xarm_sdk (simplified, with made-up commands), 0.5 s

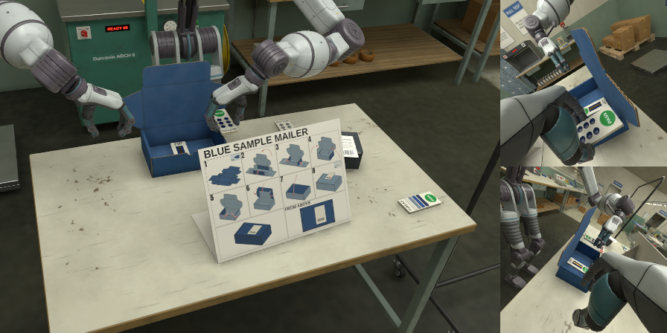R 506 -406 162, -6 0 -100, 2 100 -1, 51, tips 21 23 153, 30 94 154, 6 94 154. L 513 -49 130, -5 0 -100, -1 100 0, 50, tips 21 -21 153, 30 -91 154, 6 -92 154. Base. Camera 1746 -535 1019, -71 34 -62, 37 93 8
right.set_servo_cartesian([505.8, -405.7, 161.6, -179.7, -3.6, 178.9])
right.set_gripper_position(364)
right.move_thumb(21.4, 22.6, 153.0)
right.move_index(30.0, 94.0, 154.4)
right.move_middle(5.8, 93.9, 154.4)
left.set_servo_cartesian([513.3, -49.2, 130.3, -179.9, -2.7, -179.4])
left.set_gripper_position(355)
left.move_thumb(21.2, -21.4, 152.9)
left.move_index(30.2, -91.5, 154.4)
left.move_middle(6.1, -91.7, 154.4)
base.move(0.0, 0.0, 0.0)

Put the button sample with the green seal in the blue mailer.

right.set_servo_cartesian([505.6, -405.6, 161.6, -179.8, -3.6, 178.9])
right.set_gripper_position(360)
right.move_thumb(21.3, 22.4, 152.9)
right.move_index(29.9, 93.2, 154.3)
right.move_middle(5.7, 94.3, 154.4)
left.set_servo_cartesian([511.6, -171.5, 99.7, -179.6, -3.1, -180.9])
left.set_gripper_position(250)
left.move_thumb(24.2, -39.4, 149.9)
left.move_index(30.0, -81.1, 152.4)
left.move_middle(6.1, -86.1, 153.1)
